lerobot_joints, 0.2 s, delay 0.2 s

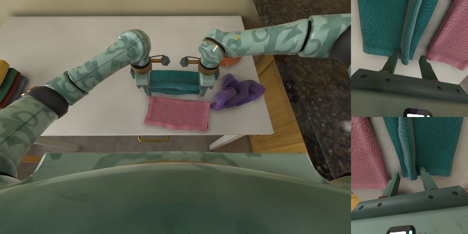R joints 93 27 -109 98 -122 82 -40, 469 -112 803, -1 0 -100, 100 0 -1, 50. L joints 57 25 -60 98 98 -127 15, 472 116 804, -1 0 -100, -100 -1 1, 50. Torso joints 283. Base. Head 0 69. Camera 145 0 1291, 36 0 -93, 0 -100 0
{"right_j1.pos": 93.3, "right_j2.pos": 27.2, "right_j3.pos": -109.3, "right_j4.pos": 98.0, "right_j5.pos": -122.2, "right_j6.pos": 82.0, "right_j7.pos": -40.3, "right_grip.pos": 45, "left_j1.pos": 57.1, "left_j2.pos": 24.9, "left_j3.pos": -60.5, "left_j4.pos": 97.9, "left_j5.pos": 98.4, "left_j6.pos": -127.0, "left_j7.pos": 14.6, "left_grip.pos": 46, "t1.pos": 282.5, "forward.pos": 0.0, "left.pos": 0.0, "turn_left.pos": 0.0, "pan.pos": 0.1, "tilt.pos": 68.8}

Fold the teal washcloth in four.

{"right_j1.pos": 96.5, "right_j2.pos": 27.4, "right_j3.pos": -108.3, "right_j4.pos": 99.7, "right_j5.pos": -120.7, "right_j6.pos": 84.5, "right_j7.pos": -40.8, "right_grip.pos": 45, "left_j1.pos": 61.5, "left_j2.pos": 24.9, "left_j3.pos": -61.7, "left_j4.pos": 98.7, "left_j5.pos": 103.9, "left_j6.pos": -129.6, "left_j7.pos": 18.4, "left_grip.pos": 46, "t1.pos": 282.6, "forward.pos": 0.0, "left.pos": -0.1, "turn_left.pos": 0.0, "pan.pos": 0.1, "tilt.pos": 68.8}
